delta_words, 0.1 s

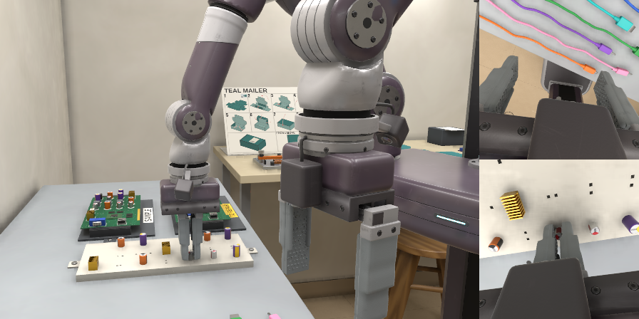R -83 302 732, 0 100 0, 98 0 21, 9. L 83 187 385, 0 100 0, -48 0 88, 94. Base. Camera 319, 0 19 98, 100 0 0

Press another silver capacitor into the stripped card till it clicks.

R up 18 away 2 ccw 1 close 9 L right 0 tipaway 0 B500500500
